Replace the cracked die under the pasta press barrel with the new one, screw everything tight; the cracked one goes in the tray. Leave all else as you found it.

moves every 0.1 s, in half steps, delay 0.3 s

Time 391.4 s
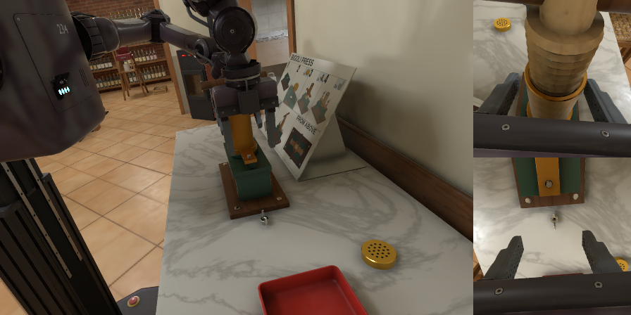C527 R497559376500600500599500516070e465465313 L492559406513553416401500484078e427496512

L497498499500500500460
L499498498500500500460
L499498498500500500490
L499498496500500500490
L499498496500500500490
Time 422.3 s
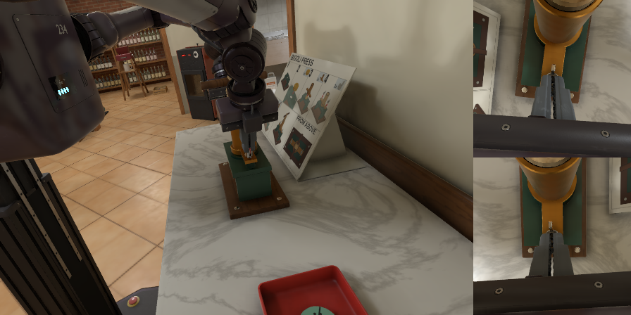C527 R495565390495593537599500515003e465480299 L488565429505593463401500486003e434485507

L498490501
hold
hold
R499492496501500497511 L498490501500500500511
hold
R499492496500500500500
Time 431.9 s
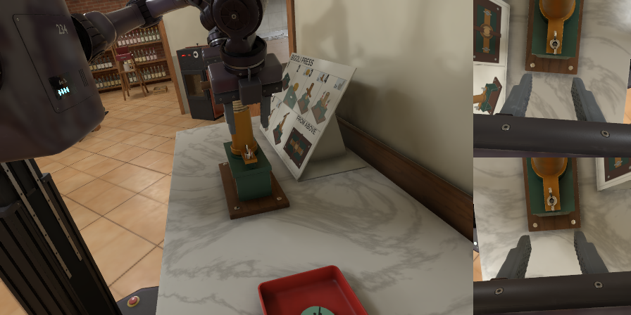C527 R497546373494593537599500516065e455472288 L486546445506593463401500484061e420484513

hold
hold
hold
hold
hold
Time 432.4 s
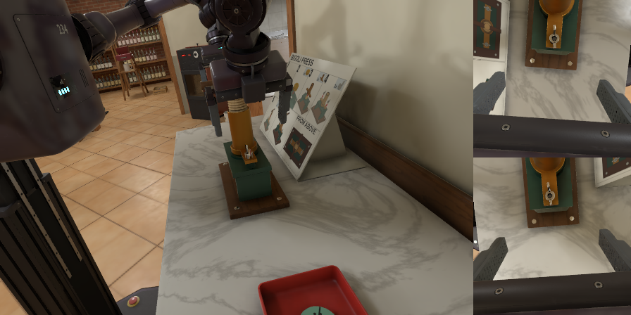C527 R497546373494593537599500516110e455472287 L486546446506593463401500485110e420484513

hold
hold
hold
hold
hold
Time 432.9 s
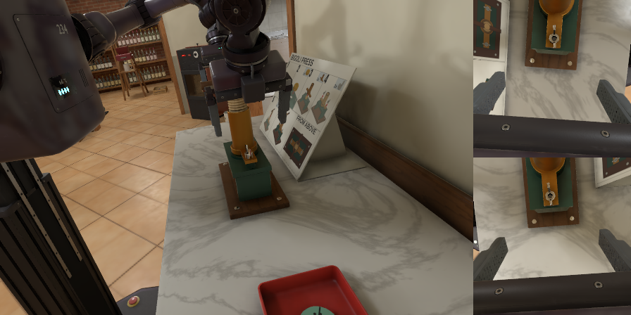C527 R497546373494593537599500516110e455472287 L486546446506593463401500484110e420484513

hold
hold
hold
hold
hold
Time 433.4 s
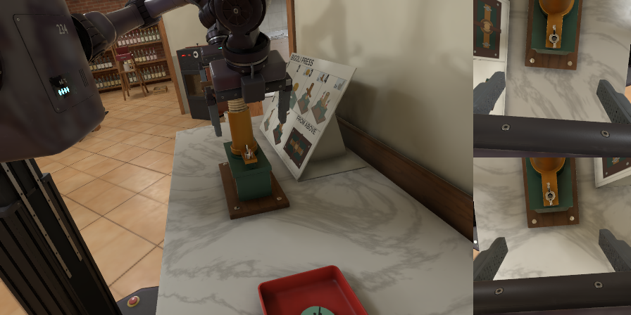C527 R497546373494593537599500516110e455472287 L486546446506593463401500484110e420484513

done
